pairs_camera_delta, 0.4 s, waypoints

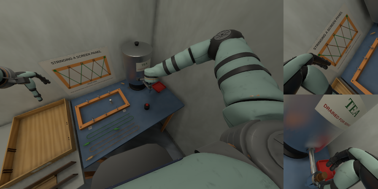R 64 -76 689, -1 59 81, 26 -78 57, 33, tips 12 17 104, 20 62 105, 6 62 105. L -417 -20 401, -1 62 79, 30 75 -59, 81, tips 13 10 103, 18 -89 104, 3 -90 105. Head -17 49. Camera 666, 2 -62 -79

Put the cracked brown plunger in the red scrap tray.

R: position x=+0 y=+12 z=+12 rotation rx=+0.9 ry=+0.4 rz=-0.3 grip=-14 thumb thumb_x=+1 thumb_y=+12 thumb_z=-2 index index_x=-1 index_y=-7 index_z=-1 middle middle_x=-1 middle_y=-7 middle_z=-1 | L: position x=+0 y=+0 z=+0
